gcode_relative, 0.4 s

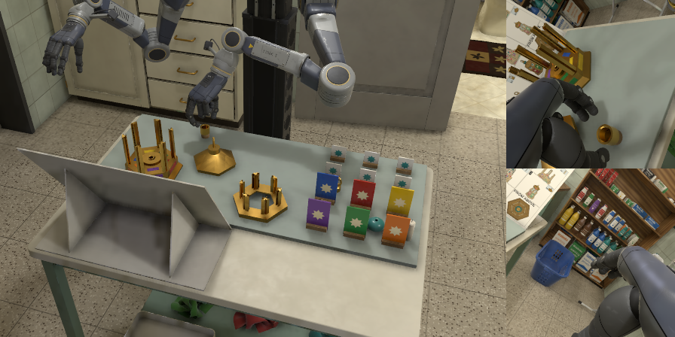R 421 -431 1004, 42 5 -90, 90 9 43, 96, tips 15 -12 123, 21 106 124, 4 106 125, -13 107 122, -28 104 102. L 389 -19 915, 4 6 -100, -85 53 0, 44, tips 15 -17 124, 23 -76 125, 6 -76 125, -10 -40 66, -21 -39 59. Base. Camera 1598 583 1813, -73 -27 -63, -35 94 1

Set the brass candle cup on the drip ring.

T2 G91 G1 X0.8 Y0.0 Z-15.2 A0.0 B0.0 C0.0 S44.0
